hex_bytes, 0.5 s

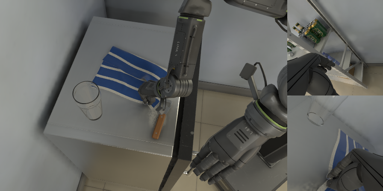R 19 762 415, 1 100 0, -83 1 56, 0, tips 12 28 105, 18 40 105, 3 39 105, -10 38 102, -24 40 92. L 144 455 134, 0 100 0, 83 0 56, 81, tips 13 10 103, 18 -89 104, 3 -90 105, -11 -90 102, -24 -88 86. Camera 775, 1 87 50, 100 -1 0

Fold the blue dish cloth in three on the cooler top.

61D9516AA842A7E7FDFFF8028117F67F97F17FC8008008008008008008008008008028037FE800800800000800800800800800800800800800800800800800800800
